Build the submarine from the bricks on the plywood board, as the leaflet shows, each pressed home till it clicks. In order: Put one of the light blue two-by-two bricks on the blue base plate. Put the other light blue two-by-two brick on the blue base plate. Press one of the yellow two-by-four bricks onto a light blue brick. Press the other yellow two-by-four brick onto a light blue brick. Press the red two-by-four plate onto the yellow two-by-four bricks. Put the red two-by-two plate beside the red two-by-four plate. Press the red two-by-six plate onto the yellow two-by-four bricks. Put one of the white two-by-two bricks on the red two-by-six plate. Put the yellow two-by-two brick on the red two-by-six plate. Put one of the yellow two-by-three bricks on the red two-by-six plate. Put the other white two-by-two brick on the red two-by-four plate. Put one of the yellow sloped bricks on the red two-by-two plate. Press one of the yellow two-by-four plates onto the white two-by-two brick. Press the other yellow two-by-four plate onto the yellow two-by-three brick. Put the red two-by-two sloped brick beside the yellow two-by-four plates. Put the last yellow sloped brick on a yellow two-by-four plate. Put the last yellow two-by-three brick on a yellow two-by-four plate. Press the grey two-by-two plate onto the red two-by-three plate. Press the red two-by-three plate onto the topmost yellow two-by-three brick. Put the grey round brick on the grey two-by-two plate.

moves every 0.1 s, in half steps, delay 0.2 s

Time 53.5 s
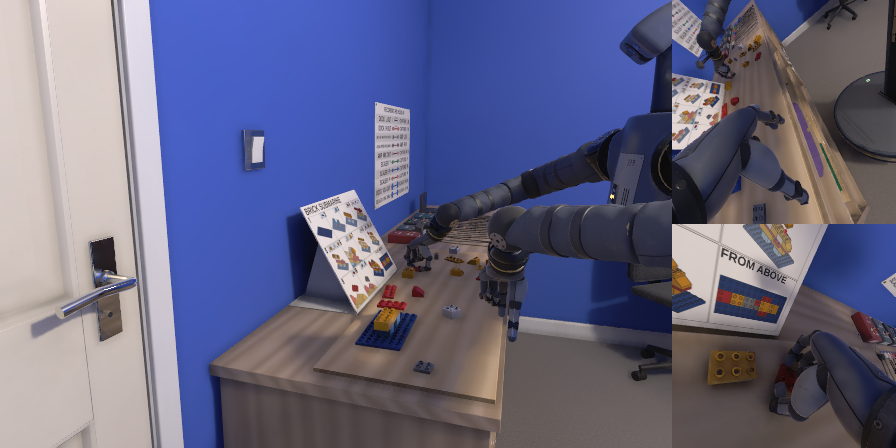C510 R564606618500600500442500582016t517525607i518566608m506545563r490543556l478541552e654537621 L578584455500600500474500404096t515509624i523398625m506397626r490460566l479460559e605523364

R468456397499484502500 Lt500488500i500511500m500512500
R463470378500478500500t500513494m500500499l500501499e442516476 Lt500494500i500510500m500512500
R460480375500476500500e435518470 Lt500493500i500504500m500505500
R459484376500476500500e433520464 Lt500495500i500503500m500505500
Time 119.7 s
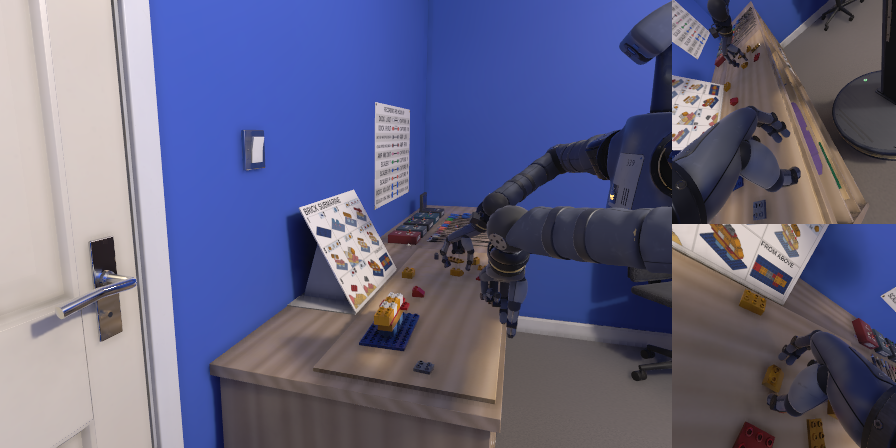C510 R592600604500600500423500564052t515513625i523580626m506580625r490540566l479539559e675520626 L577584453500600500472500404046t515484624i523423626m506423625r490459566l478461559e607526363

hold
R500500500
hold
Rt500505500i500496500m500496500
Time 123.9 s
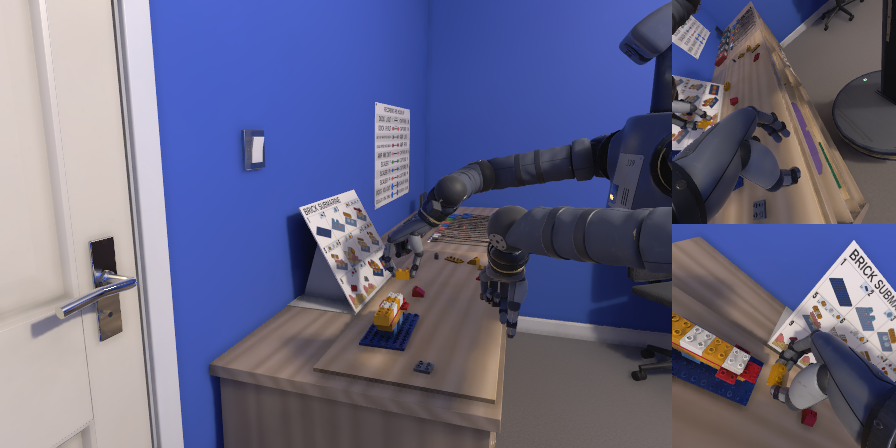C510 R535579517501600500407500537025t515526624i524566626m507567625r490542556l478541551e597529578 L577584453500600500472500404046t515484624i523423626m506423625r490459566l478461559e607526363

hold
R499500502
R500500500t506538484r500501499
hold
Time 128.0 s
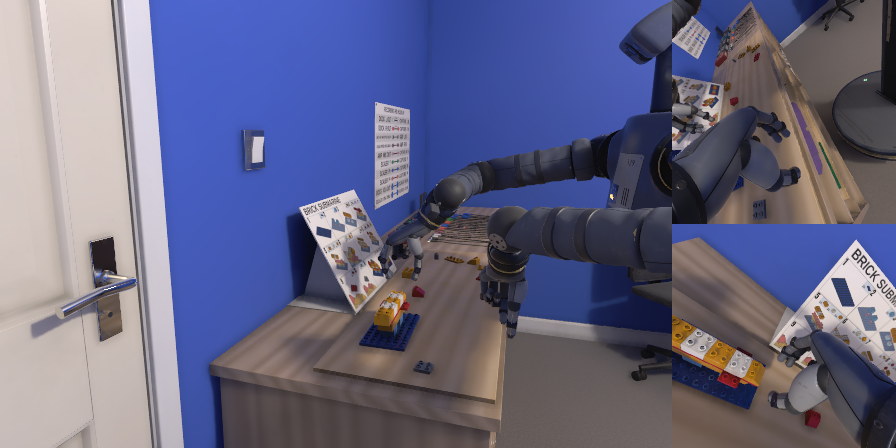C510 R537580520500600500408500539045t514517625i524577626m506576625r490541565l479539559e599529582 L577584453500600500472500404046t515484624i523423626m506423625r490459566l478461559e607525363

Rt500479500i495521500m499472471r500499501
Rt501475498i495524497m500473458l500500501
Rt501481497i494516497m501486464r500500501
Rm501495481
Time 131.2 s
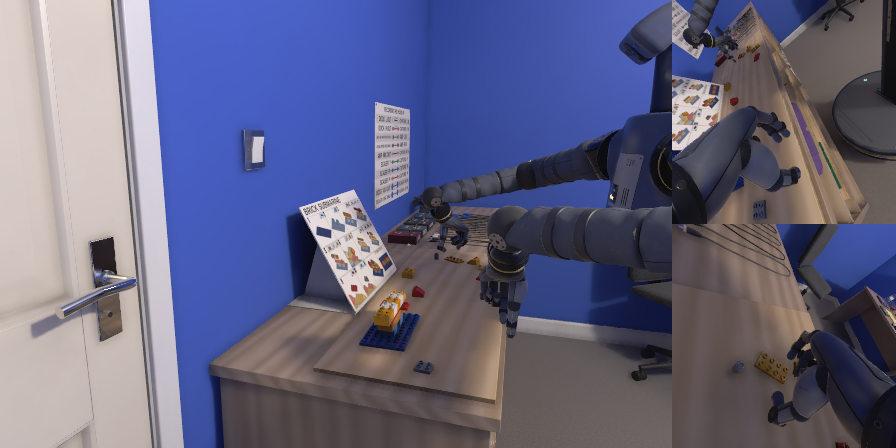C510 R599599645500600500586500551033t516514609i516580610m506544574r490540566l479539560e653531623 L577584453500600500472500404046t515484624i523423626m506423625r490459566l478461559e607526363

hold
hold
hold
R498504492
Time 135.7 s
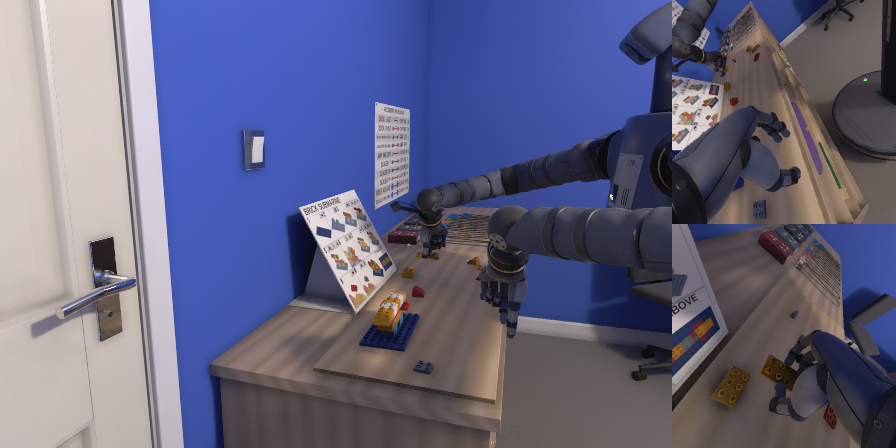C510 R564592600498600501525500597016t517525607i517566608m506545563r490542556l478541551e628535611 L577584453500600500472500404046t515484624i523423626m506423625r490459566l478461559e607526363

R437486392498438504500e454494467
R447486386498438504500e457496466
R455486384498440504500e460494465
R462486383498440504500e462494464
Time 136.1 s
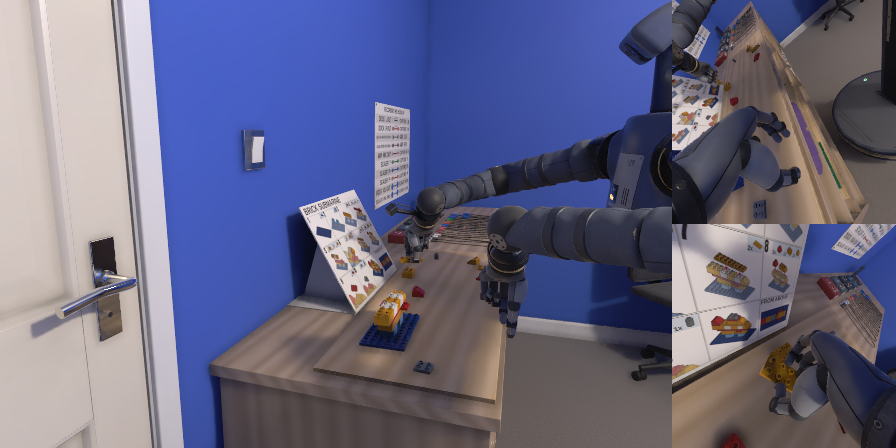C510 R550589577496600499478500598016t517525607i517566608m506545563r490542556l478541551e617533603 L577584453500600500472500404046t515484624i523423626m506423625r490459566l478461559e607526363

R466486380498438504500e464492465
R469486379498438504500e465494463
R472486379497440501500e465496459
R472486379497440501500e466494457
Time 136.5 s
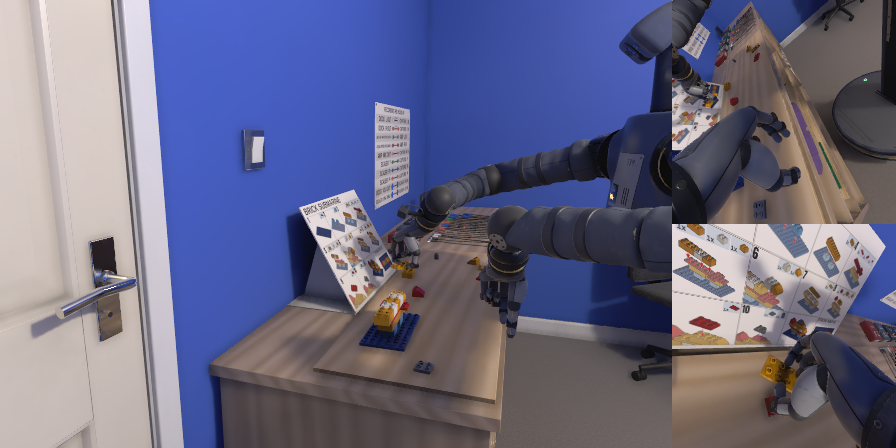C510 R541586551495600497437499577016t517525607i517566608m506545563r490542556l478541551e609532595 L577584453500600500472500404046t515484624i523423626m506423625r490459566l478461559e607526363

R471486380496440503500e464492452
R471490380497456501500e463496442
R472496386497474501500e459502424
R477512411497488501500t499511495r500501500l500501500e471510435
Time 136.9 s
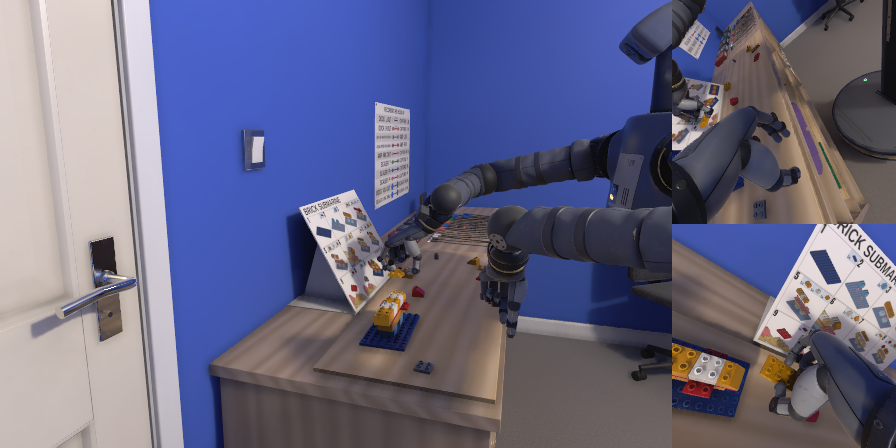C510 R535583524497600494410500543016t518525607i517566608m506545563r490542556l478541551e600530583 L577584453500600500472500404046t515484624i523423626m506423625r490459566l478461559e607526363

R486528445e484516453
R494524477
R500510496
hold
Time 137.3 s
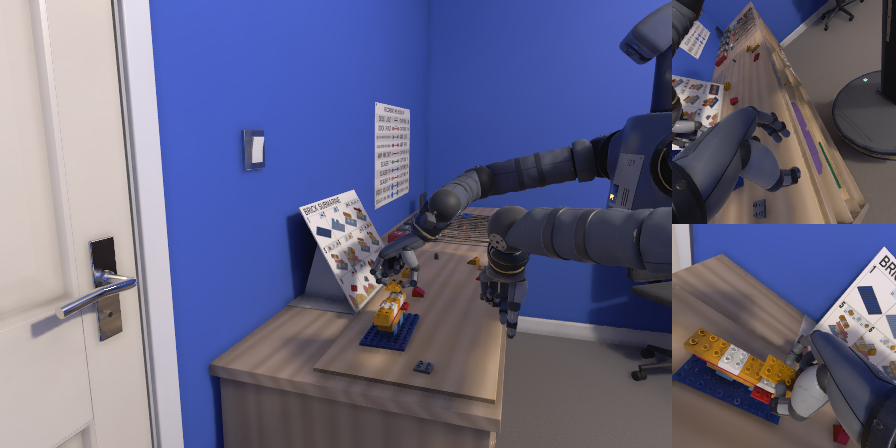C510 R531587507498600493406500535016t517525607i517567608m506545563r490543556l478542551e596533572 L577584453500600500472500404046t515484624i523423626m506423625r490459566l478461559e607525363

hold
R502508501502500501500
R502514501
R497512501
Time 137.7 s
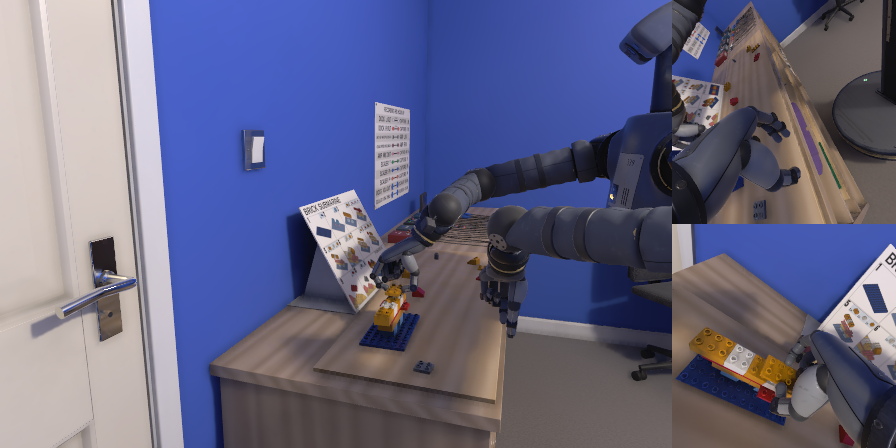C510 R531588507497600492406500535016t517525607i517567608m506545563r490543556l478542551e596533572 L577584453500600500472500404046t515484624i523423626m506423625r490459566l478461559e607526363

R496504500500498500500
R496504503
R499504506
R503504506
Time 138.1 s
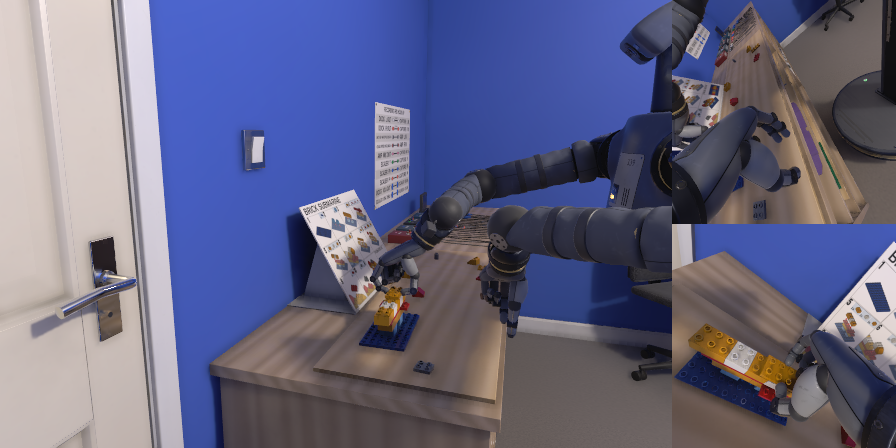C510 R531589507497600493406500535016t516525607i517567608m506545563r490543556l478542551e596534572 L577584453500600500472500404046t515484624i523423626m506423625r490459566l478461559e607525363

R505504503
R505504498
R501504494
R498504495
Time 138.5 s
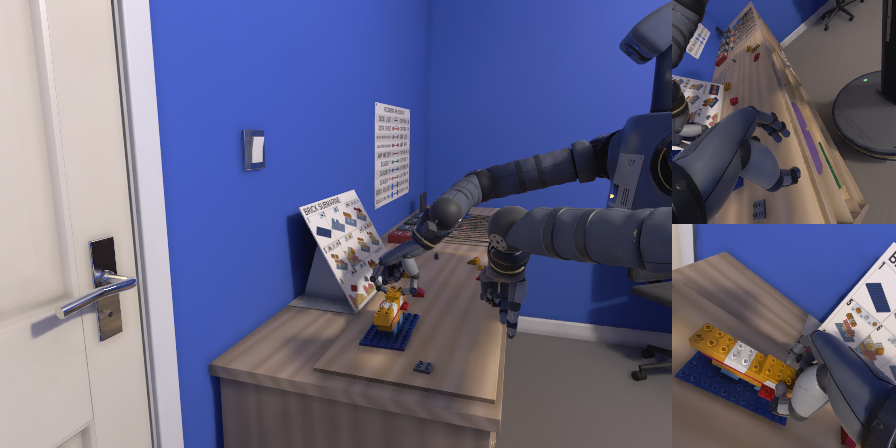C510 R531589507497600493406499534016t517525607i517567608m506545563r490543556l478542551e596534573 L577584453500600500472500404046t515484624i523423626m506423625r490459566l478461559e607526363

R496504498
R496504498
hold
hold
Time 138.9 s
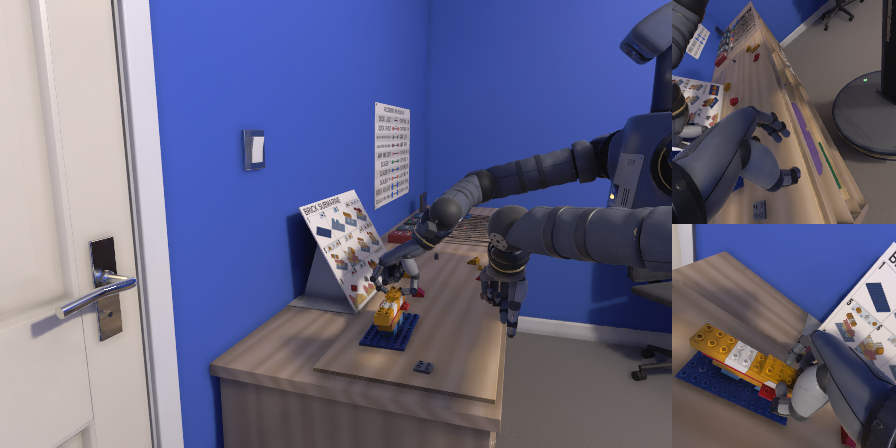C510 R531589507497600493406499535016t516525607i517567608m506545563r490543556l478542551e596534572 L577584453500600500472500404046t515484624i523423626m506423625r490459566l478461559e607526363

R498502499t500508497i501491497
R498500499t500503499i500497499
Rt500499500i500501500
R500498500501500498500t500498500i500502500
R500488500508500498500t500496500i500504500
R499478497514500496500t499495500i499504500
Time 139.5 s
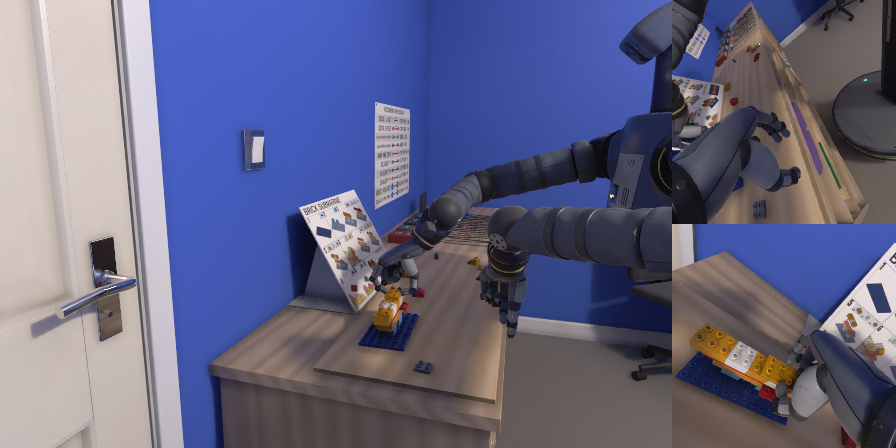C510 R531589507498600493406500535017t516524607i517568608m506545563r490543556l478542551e596534572 L577584453500600500472500404046t515484624i523423626m506423625r490459566l478461559e607526363

R499482497509500496500t500497500i499504500m500499503r500499502l500499502
R501494498504500497500m500499507r500497504
Rm500498507r500498506l501498505
Rm500500506r500499503l501499503
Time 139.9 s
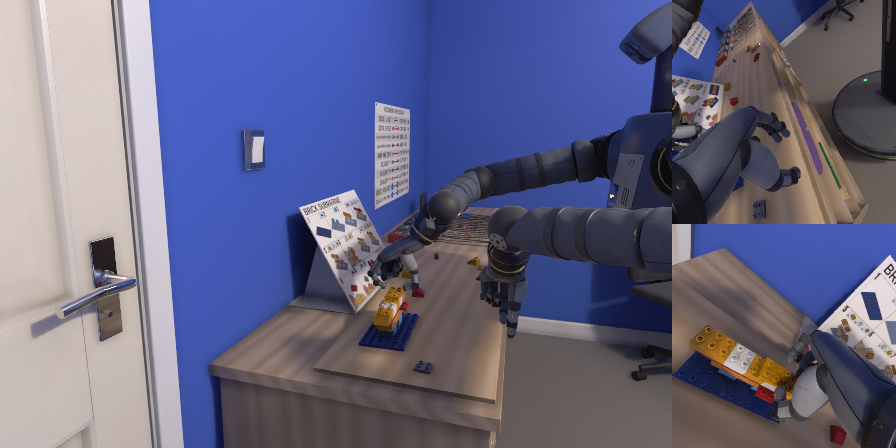C510 R531586507500600500406500535023t516520607i516573608m506544566r490541558l478541553e594531569 L577584453500600500472500404046t515484624i523423626m506423625r490459566l478461559e607526363

Rt501505500i501495500m500500506r500500506l501498506
R503498504t501512500i501488500m500501504
R506498506t501503499i501497499m500500502
R504498505i500498499l500500501
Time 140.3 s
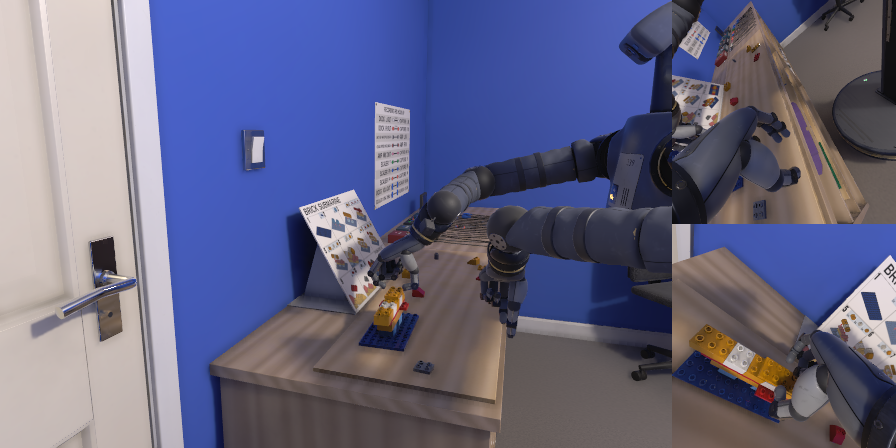C510 R531586507500600500406500534017t517524607i517569608m506543574r490540565l479539558e594531569 L577584453500600500472500404046t515484624i523423626m506423625r490459566l478461559e607525363

Rt501505500i501496500
Rt500499499i501494499
Rt500501500i500498500
Rt500502500i500498500
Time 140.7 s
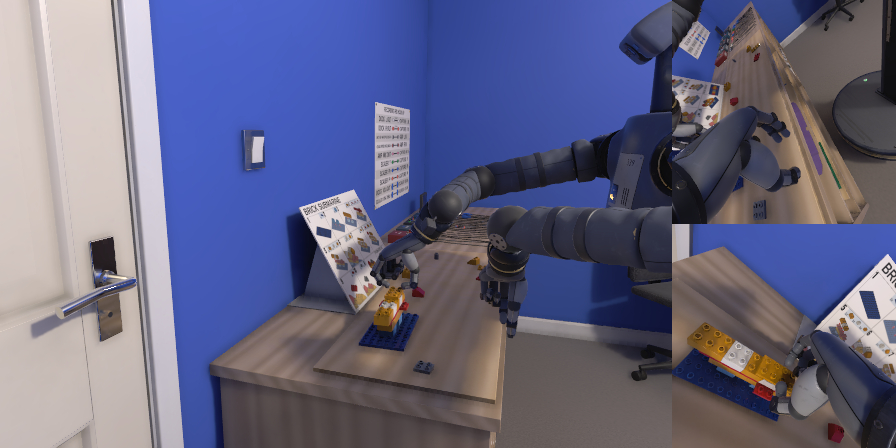C510 R532586508500600500406500535009t517529607i518563608m506543574r490540566l479539559e595531570 L577584453500600500472500404046t515484624i523423626m506423625r490459566l478461559e607525363

Rt500503501
R499510502t500504500
R500520500t500502499i500497499
R500532500t501506497i501494497m500500498r500500498l500501498e502512496
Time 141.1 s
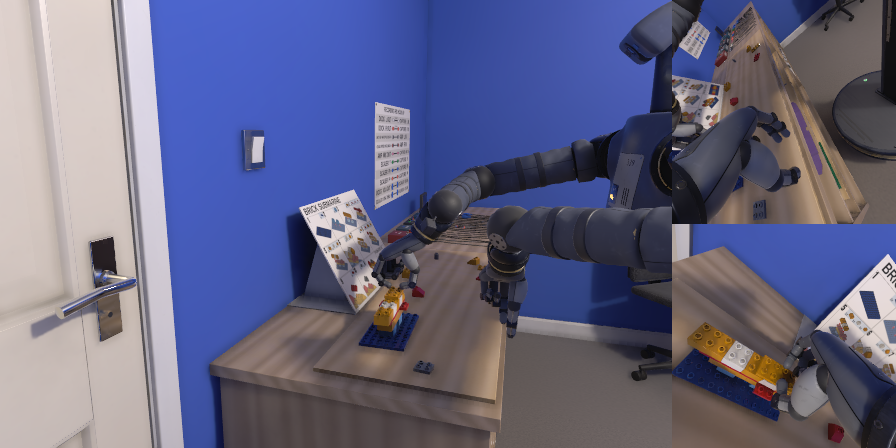C510 R531587508500600500406500535007t517530607i518562608m506543574r490540566l479539559e595532570 L577584453500600500472500404046t515484624i523423626m506423625r490459566l478461559e607525363

R502544501t501500500i500499500m500500501r500500501l501500500e501514494
R502542501t501502500i500497500m500500499r500500499l500500499
R504532502t501504501i500495500m500500497r500500497l501500498
R504520502t501506500i501493499r500500497
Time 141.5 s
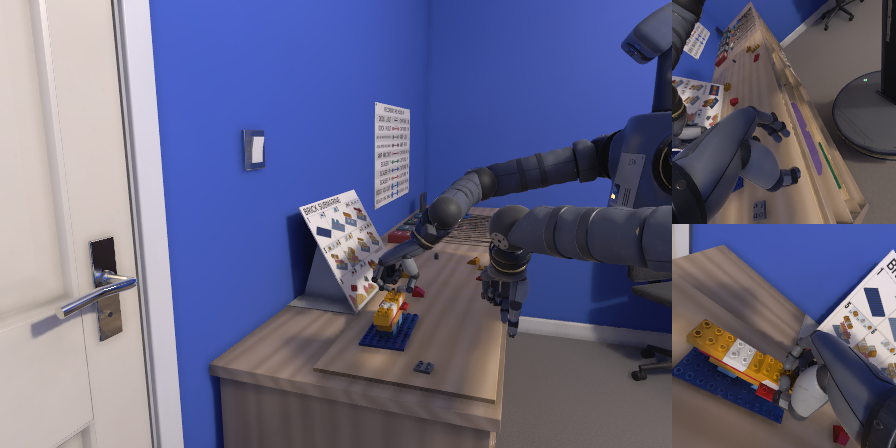C510 R531589508498600500406498535002t517534602i519559604m506543573r490540565l479539559e595532569 L578584453500600500472500404046t515484624i523423626m506423625r490459566l478461559e607525363

R502506501i501494500m500500497r500500497l501501497
R502504501t501503501i500498501m500500497r500500497l501500498
Rt500500502i499503502m500500497l500500498
R502502501t500498503i499505503m500500497r500500497l500500498
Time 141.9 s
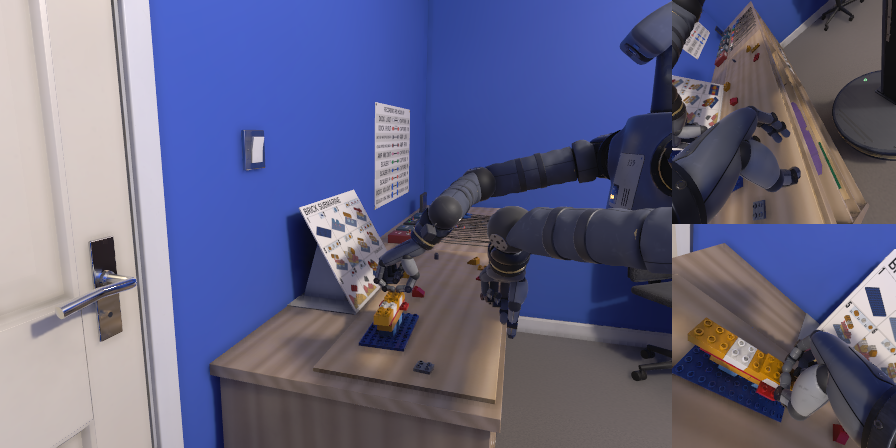C510 R531589508500600500406500535000t518539602i520553603m506543569r490540562l479540555e595532570 L577584453500600500472500404046t515484624i523423626m506423625r490459566l478461559e607526363

Rt500496503i499505503m500500497l500500498
R501500503i499505503
R509484514t499492505i498509504m500500501r500501501l500500501
R523468530500502500500t498484505i497517504m500500506r500500504l500500503
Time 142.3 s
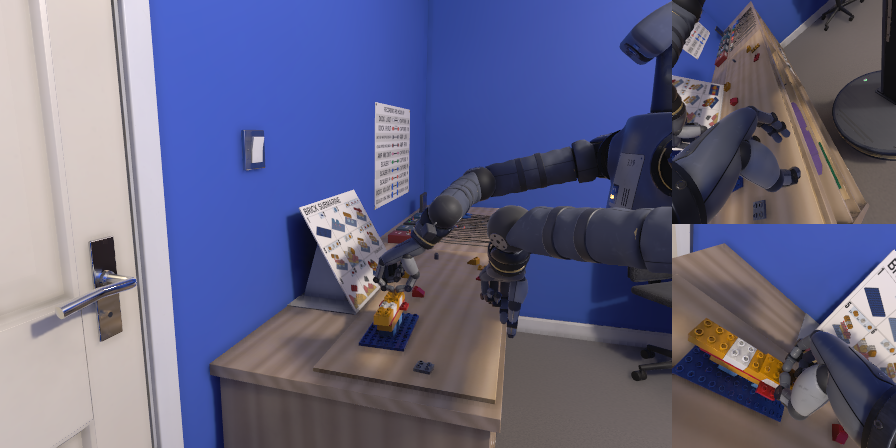C510 R532588508500600500406500534000t518537604i519557605m507543565r491540559l479540553e595532570 L577584453500600500472500404046t515484624i523423626m506423625r490459566l478461559e607526363

R547472557500510500500t498481504i497520503m500499507r500499504
R567488583500518500500t498483502i498516502m500500506r500498503e536494578
R578504596500530500500t499489501m500501504r500500502l500500502e542498579
R580510597501540498500t499495500r500500502
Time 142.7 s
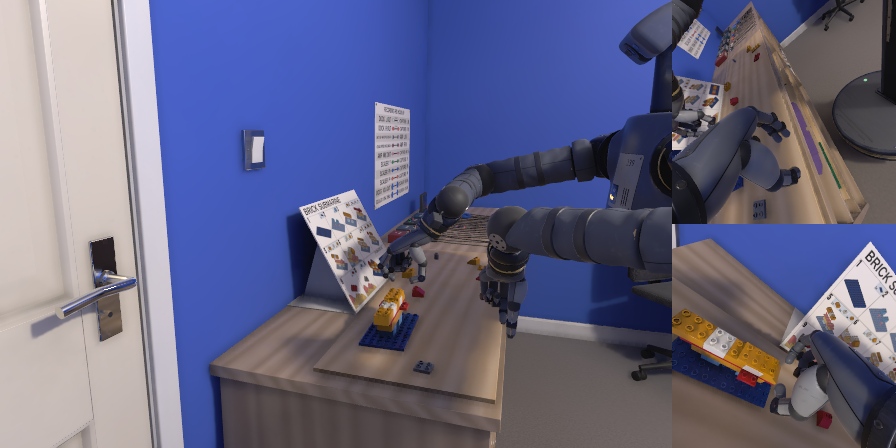C510 R541584519499600500409499541026t516518610i516577610m507542572r491539563l479539556e600530582 L577584453500600500472500404046t515484624i523423626m506423625r490459566l478461559e607525363

R578514596501546498500l500500502
R578514596501546498500r499500502l500500502
R580516597501546498500r499501501e557512559
R579514598501546498500e560508557
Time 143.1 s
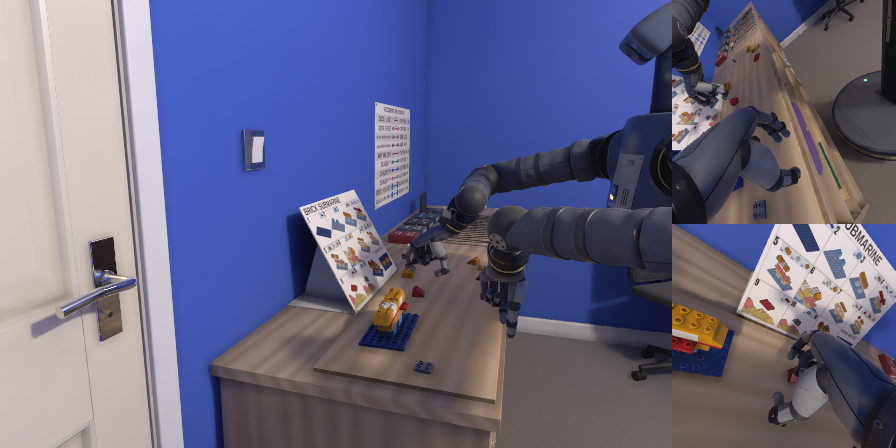C510 R558586540499600500426499568033t515514610i515580610m507544574r490539565l479539558e611533597 L577584453500600500472500404046t515484624i523423626m506423625r490459566l478461559e607526363

R577514598501546498500r500501501e564506554
R578516596501546498500e570502555
R578514596501548498500
R580514597500548500500
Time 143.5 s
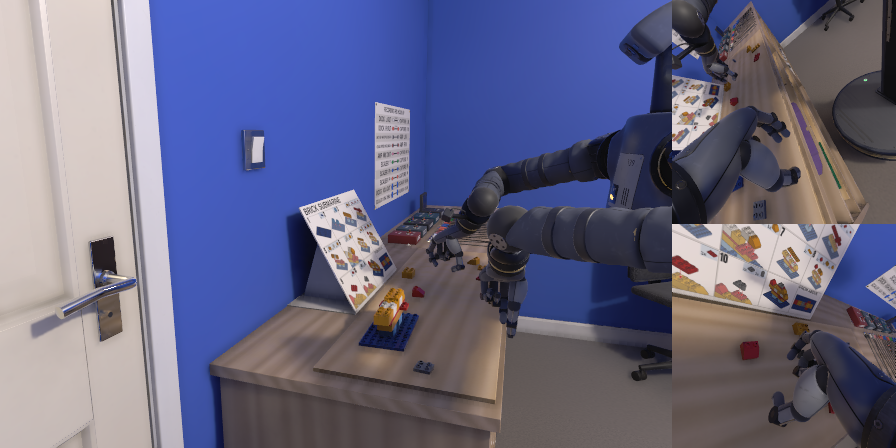C510 R575589561500600500453500588033t515514609i515580610m507544574r490540566l478539559e625534609 L577584453500600500472500404046t515484624i523423626m506423625r490459566l478461559e607526363

R580514597500546500500
R578514596501546498500
R578514596501546498500e589474538
R578514596501544498500
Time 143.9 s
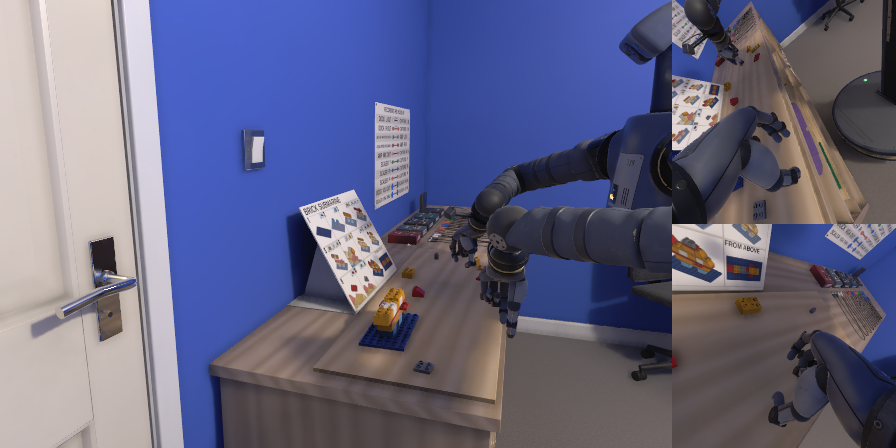C510 R592592582500600500487500599033t515514609i515580610m507544574r490540566l478539559e644533620 L577584453500600500472500404046t515484624i523423626m506423625r490459566l478461559e607526363

R578512596500544500500
R577514595500544500500
R575516594501534498500
R571522588501522498500
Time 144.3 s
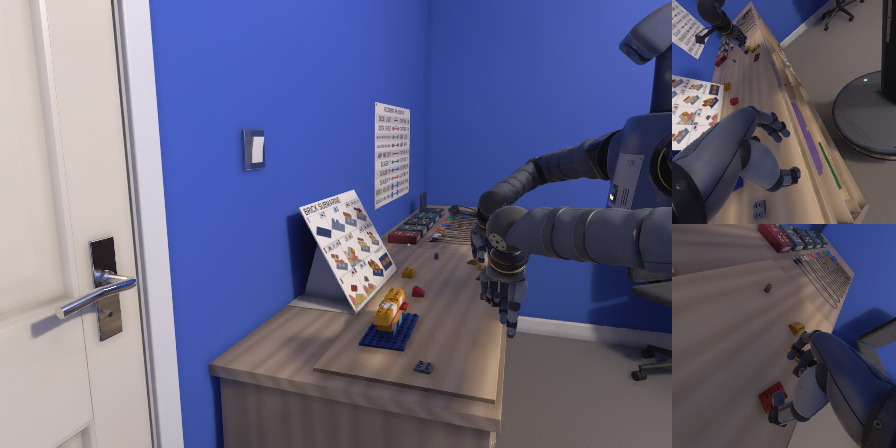C510 R609595603499600500520500598033t515514609i515580610m507544574r490540566l478539559e665526625 L577584453500600500472500404046t515484624i523423626m506423625r490459566l478461559e607526363

R554528565500510500500
R533532540
R515522519
hold
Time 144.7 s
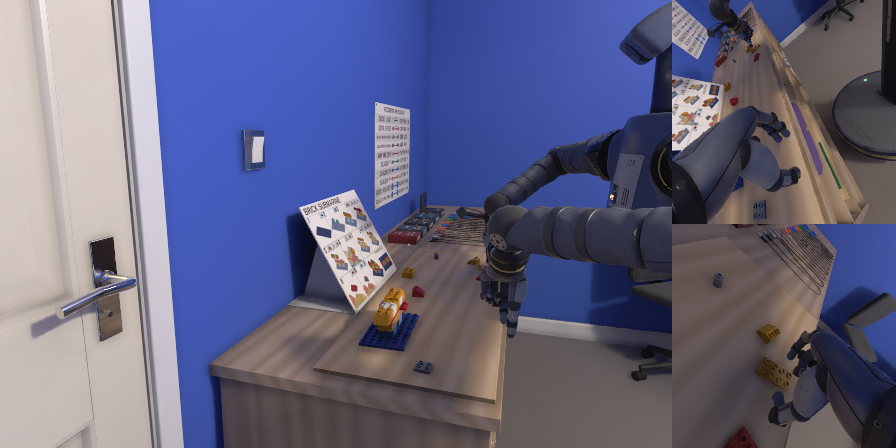C510 R621601618500600500530500595033t515514609i515580610m507544574r490540566l478539559e678519626 L577584453500600500472500404046t515484624i523423626m506423625r490459566l478461559e607526363

R500500500
hold
R500502500t501504497i501496497
R496516498500502500500
R496530495t501505498i501496498
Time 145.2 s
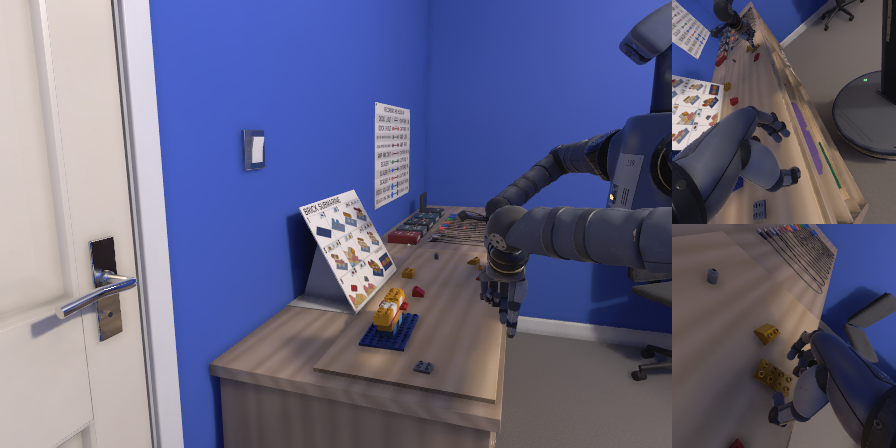C510 R622602619500600500530500595033t515514609i515580610m507544574r490540566l478539559e679519626 L577584453500600500472500404046t515484624i523423626m506423625r490459566l478461559e607526363

R497528496t501504499i500496499
R500520500t501505500i500495500
R501510498i501495500
Ri500495500
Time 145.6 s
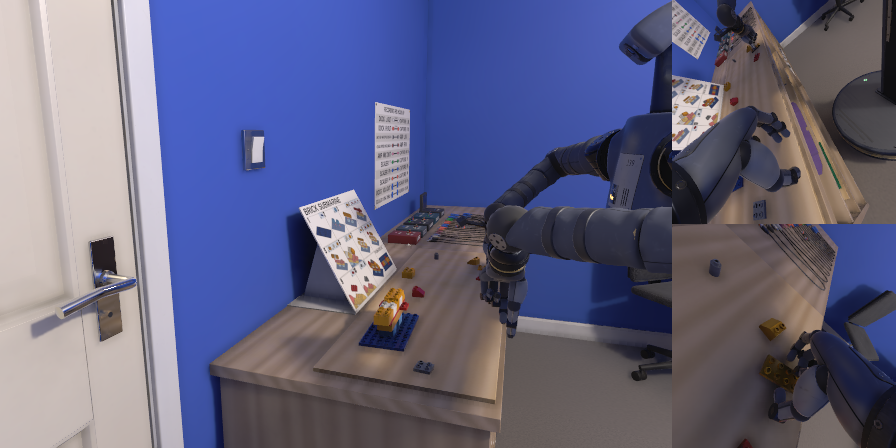C510 R621607618500600500531500595025t516519607i516574608m507544574r490540566l478539559e676522626 L577584453500600500472500404046t515484624i523423626m506423625r490459566l478461559e607526363

Ri500495500
Rt500501499i500495500
Rt500503499i500495500
Rt501504500i501495501
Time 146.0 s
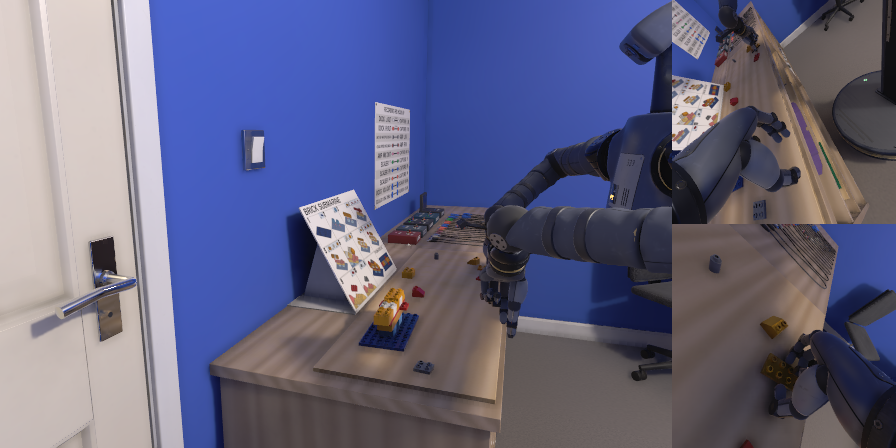C510 R621608618500600500531500595019t517523607i517569607m507544574r490540566l478539559e676522626 L577584453500600500472500404046t515484624i523423626m506423625r490459566l478461559e607526363

Rt500501500i500499500
Rt500505499i501495498m500500498r500500498l501500499
Rt500509496i501491495m500500497r500500497l501500497
Rt501510496i502490495
R498496499t501511496i502488495m500500497r500500497
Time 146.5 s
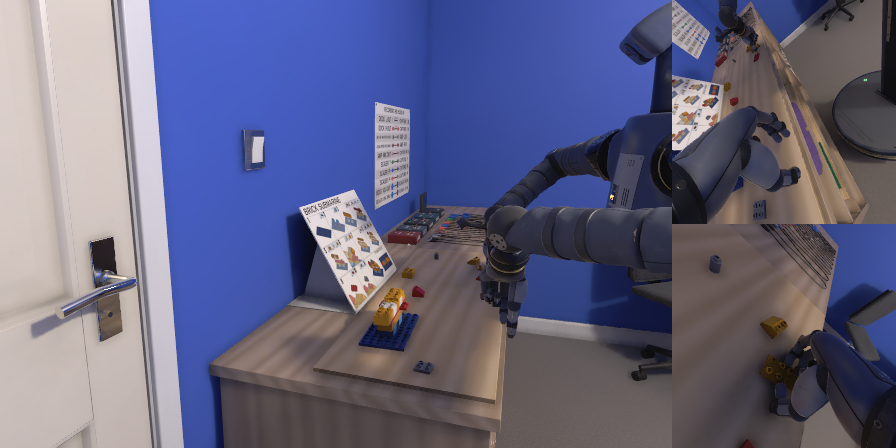C510 R621608618500600500531500595016t517524606i517567608m507544573r490540565l479540558e676522626 L577584453500600500472500404046t515484624i523423626m506423625r490459566l478461559e607526363

R492474494m500500497r500500497l500500498
R478450482m500500497l500500498
R450448453500494500500m500500497r500500497l500501498
R423458428500486500500e421532495
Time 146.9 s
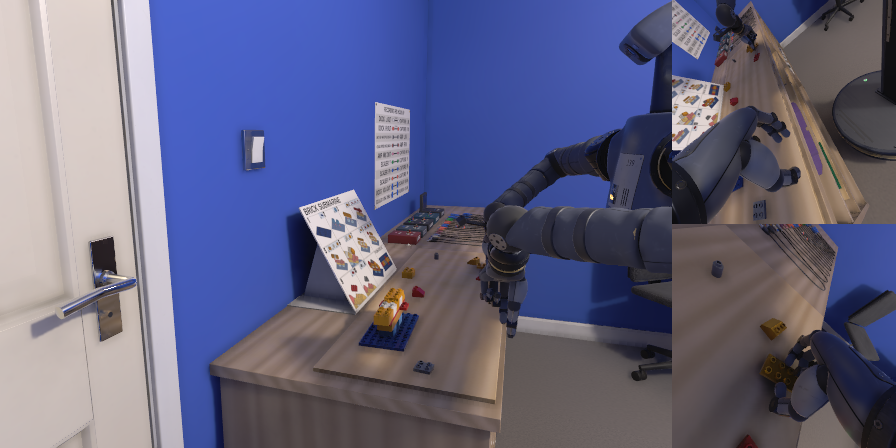C510 R619602616500600500531500595016t517525607i517567608m507544569r490540561l479540555e675522626 L577584453500600500472500404046t515484624i523423626m506423625r490459566l478461559e607526363

R409472416502474501500m500500497r500501497l500501498e404536490
R405482414502462501500e405536483
R408488413499458502500m500500497r500501498l500501498e405532475
R408486413499458502500e407524471
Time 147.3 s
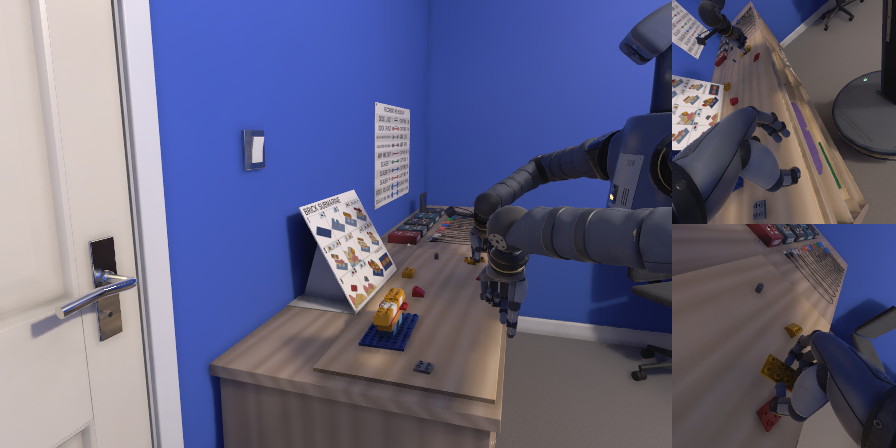C510 R601596599499600501512499599016t517525607i517567608m507544566r490541558l478541553e657529624 L577584453500600500472500404046t515484624i523423626m506423625r490459566l478461559e607526363

R406486412501458503500m500501498r500501498l500501498e408522465
R406486412500458504500e412516460
R407488410498456504500e419512457
R409486411498456504500r499502499e422504454
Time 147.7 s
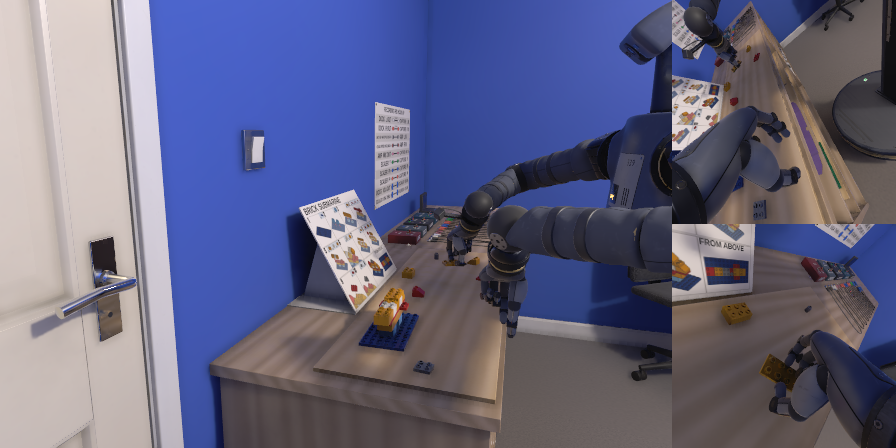C510 R580593580498600500481500598016t517525607i517567608m507545563r490542556l478542551e636534616 L577584453500600500472500404046t515484624i523423626m506423625r490459566l478461559e607526363

R413486408498458504500e426500452
R415484405498458504500e429498446
R422484400498458504500e432496444
R429484395498458504500e438496442
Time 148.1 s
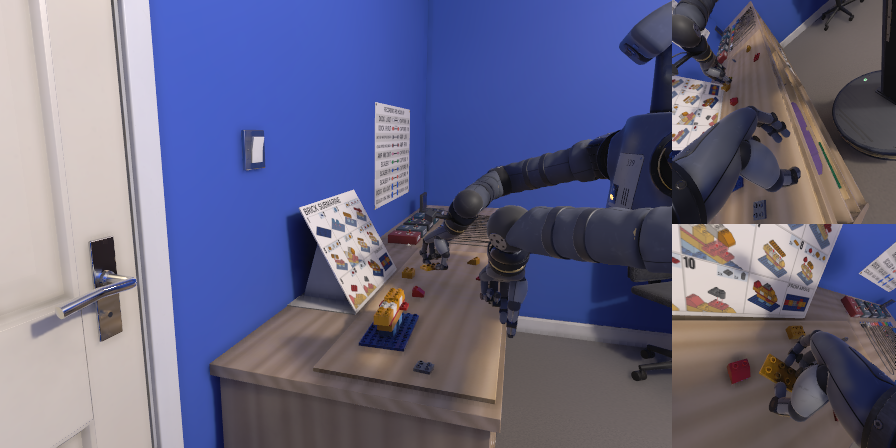C510 R561589559497600498450500587016t518525607i517567608m507545563r490543556l478542551e619534605 L577584453500600500472500404046t515484624i523423626m506423625r490459566l478461559e607525363

R435484391498458504500e441494440
R439484389496458503500e447492438
R443484386496456503500e451490435
R445482385496456503500e454490433
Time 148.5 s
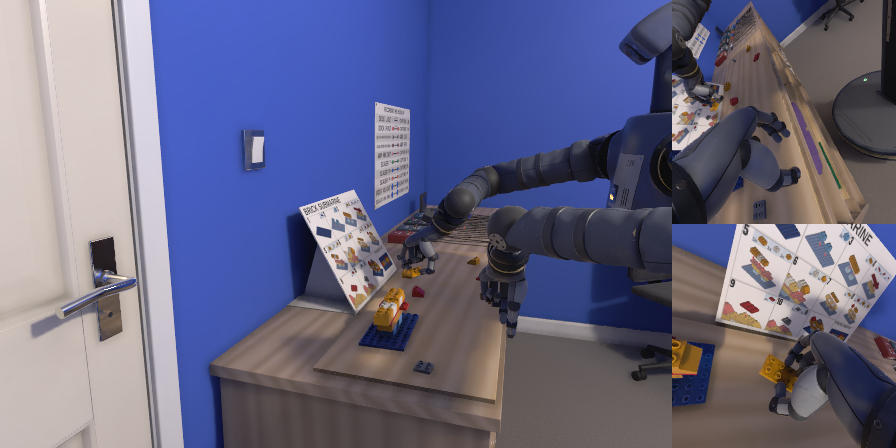C510 R546586535496600496425500567016t518525607i517567608m507545563r490543556l478542551e606533591 L577584453500600500472500404046t515484624i523423626m506423625r490459566l478461559e607526363

R445482385497458501500e458490430
R445484385497460501500e462492423
R445488385496470503500e464494413
R449496391496482503500e468496406
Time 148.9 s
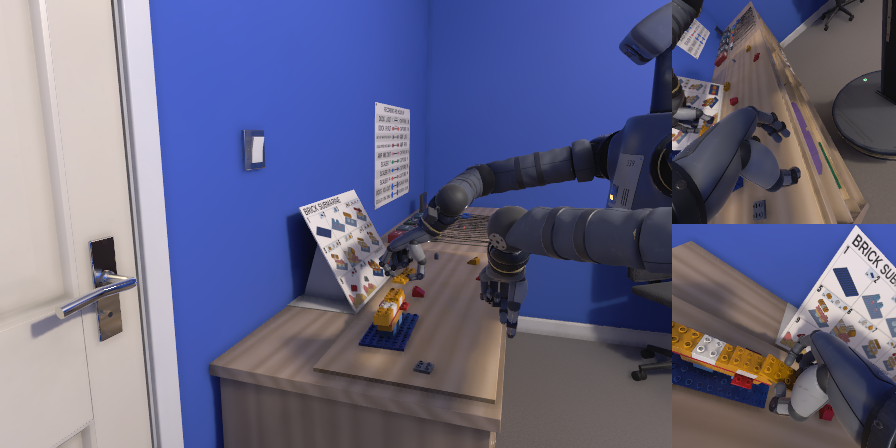C510 R534582510498600494408501540016t518525607i517567608m507545563r490543556l478542551e596530575 L577584453500600500472500404046t515484624i523423626m506423625r490459566l478461559e607526363

R463514420
R478530452
R490524481
R497508496
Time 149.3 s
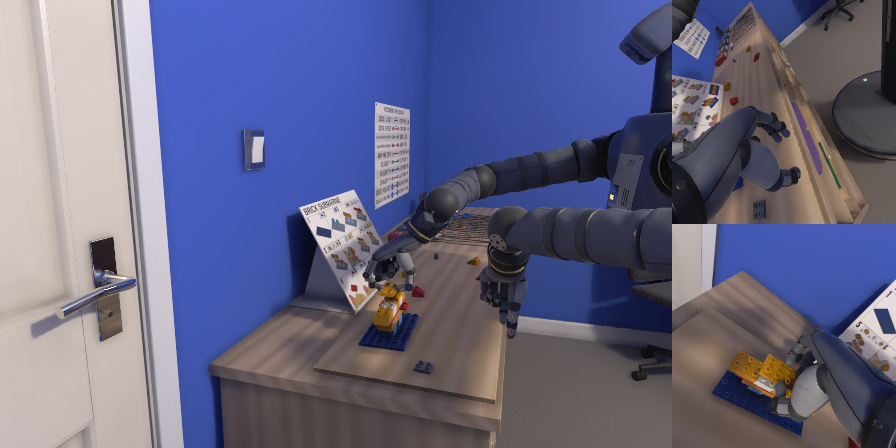C510 R525585492498600493405500532016t518525607i517567608m507545563r490543556l478542551e591531558 L577584453500600500472500404046t515484624i523423626m506423625r490459566l478461559e607526363

hold
hold
R504508500503498499500
R507516499503494499500
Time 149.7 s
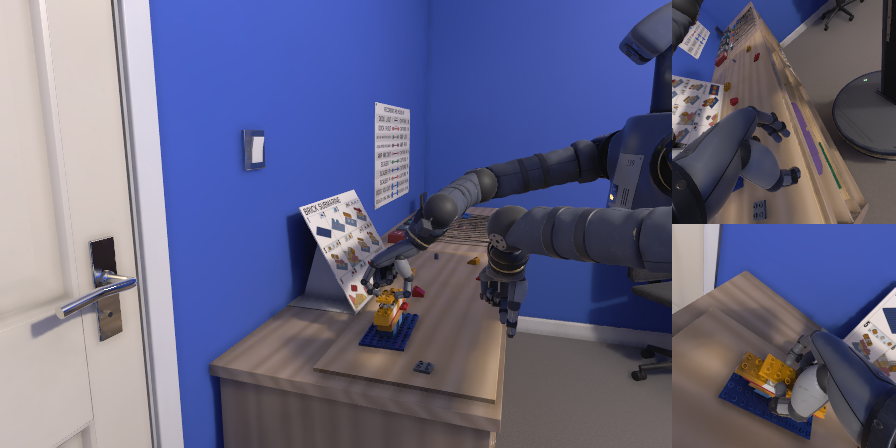C510 R525586491497600492405500532016t518525607i517567608m507545563r490543556l478542551e592532557 L577584453500600500472500404046t515484624i523423626m506423625r490459566l478461559e607526363

R506518501503496499500
R503514504
R503508504
R503504506
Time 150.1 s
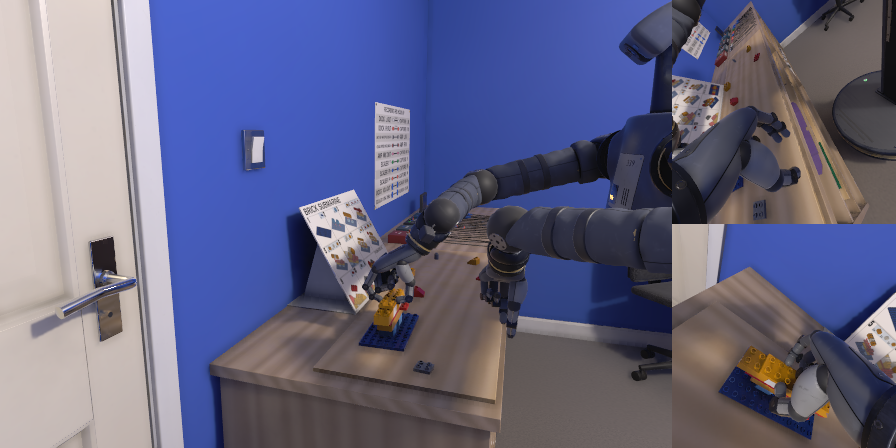C510 R526589492498600494405500530016t518525607i517567608m507545563r490543556l478542551e592533557 L577584453500600500472500404046t515484624i523423626m506423625r490459566l478461559e607526363

R501506507t499511496
R497506505
R493504505
R491506504
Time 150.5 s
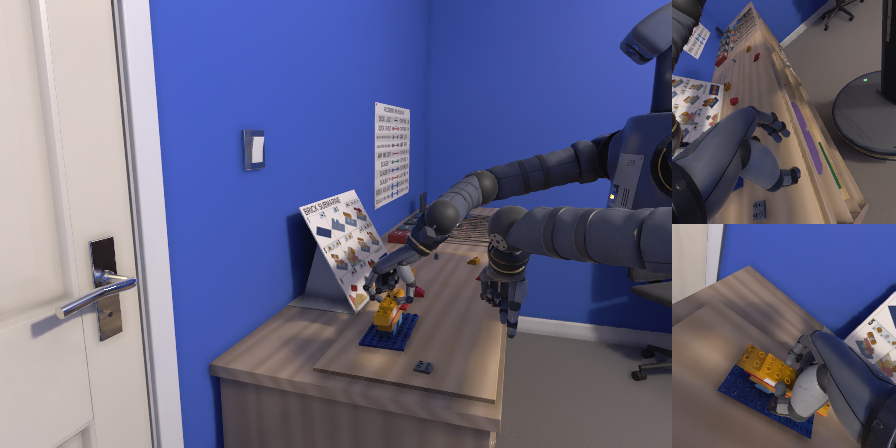C510 R526589492498600494405500530016t518525607i517567608m507545563r490543556l478542551e592533558 L577584453500600500472500404046t515484624i523423626m506423625r490459566l478461559e607526363

R491506504
R494504503
R496504503
R500504500
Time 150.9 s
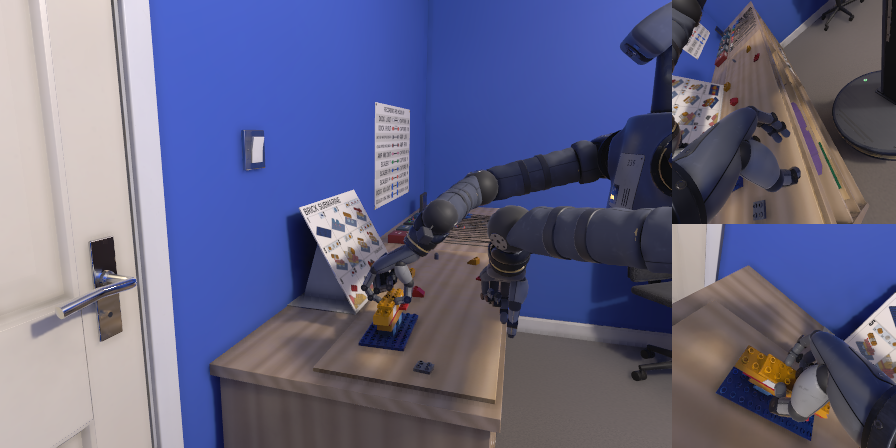C510 R525589493498600494405500530016t517525607i517567608m507545563r490543556l478542551e592533557 L577584453500600500472500404046t515484624i523423626m506423625r490459566l478461559e607526363

hold
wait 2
R502502501t499506498i501494498
R502500501t501500500i500499500
Rt500498500i500501500
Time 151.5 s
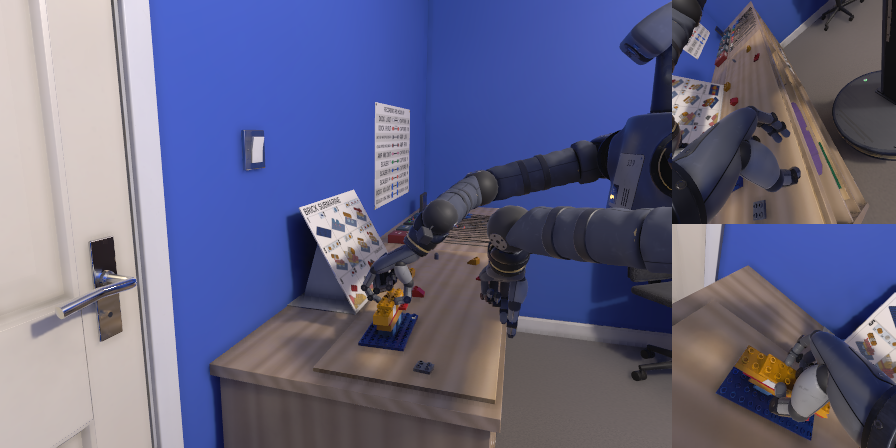C510 R525589492498600494405500530016t517525607i517567608m507545563r490543556l478542551e592534558 L577584453500600500472500404046t515484624i523423626m506423625r490459566l478461559e607526363

R500498500t500497500i500503500
R500488500505500498500t499495500i500504500
R501478498513500498500i499506500m500499503r500499502l500499501
R501482498511500497500m500499506r501496504l501497503
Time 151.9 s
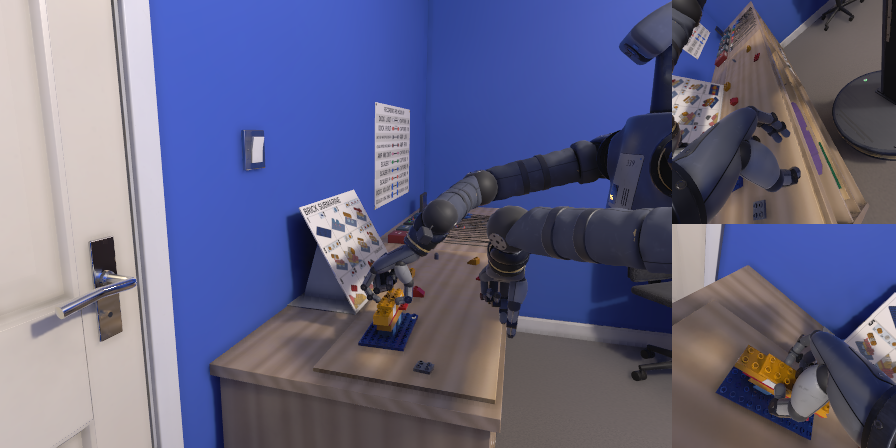C510 R525588493499600495405500530020t517522607i517569608m507545563r490543556l478542551e592533557 L577584453500600500472500404046t515484624i523423626m506423625r490459566l478461559e607526363

Rt499500499i499502499r500499505l500499504
Rt500501499m500500506r500499503l501498504
R499500502m500500505r500500506l501499506
Rt501504500i501496500m500500505r500499506l501499505
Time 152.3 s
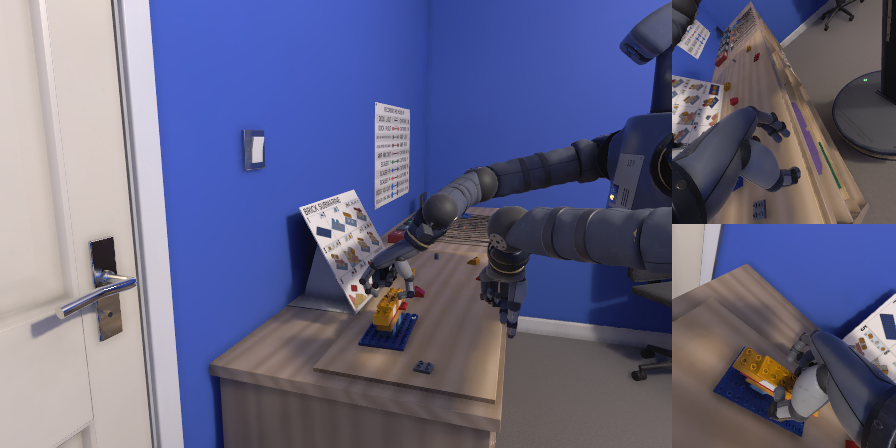C510 R526586492500600500405500530024t516520606i516573607m507544569r490541560l478540554e591531555 L577584453500600500472500404046t515484624i523423626m506423625r490459566l478461559e607526363

R502498501t501512500i502488500
Rt501509500i501493500
R502498501t500502499i500498499m500500499r500500499
Rt500496500i500498500m499500500r501500500
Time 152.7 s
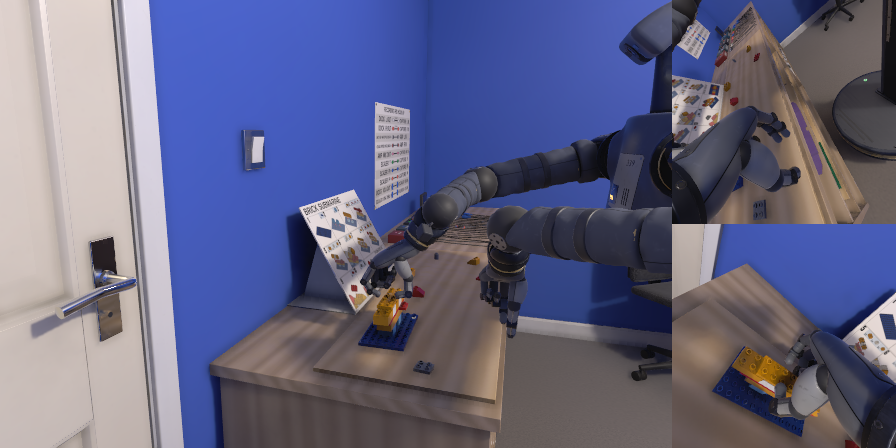C510 R526586493500600500405500530011t518529607i518565608m507544574r490540566l479539559e591531555 L577584453500600500472500404046t515484624i523423626m506423625r490459566l478461559e607526363

Rt500503500i500496500r500500501
Rt499499500i500496500r499500500
Rt500501500i500498500m500500501r499500500
R500502500t500503500i500499500
